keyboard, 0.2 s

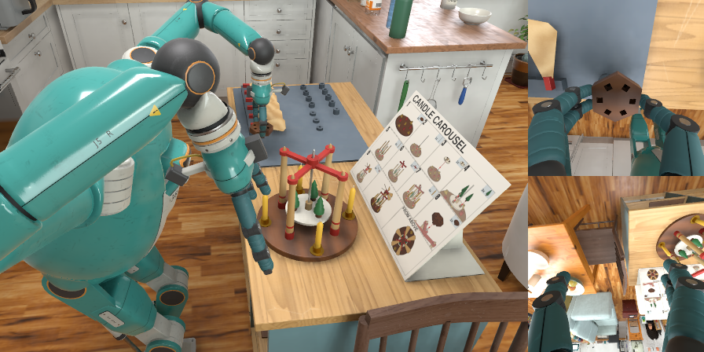R -2 389 416, 34 94 3, -8 0 100, 126, tips 0 -75 146, 12 74 147, -12 74 147. L -4 620 1090, 0 100 -1, 12 -1 -99, 60, tips 0 39 145, 12 -38 147, -12 -38 147. Base. Camera 728, 0 60 80, 100 -1 0

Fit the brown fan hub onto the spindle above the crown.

L> d13 r33 s35 x14
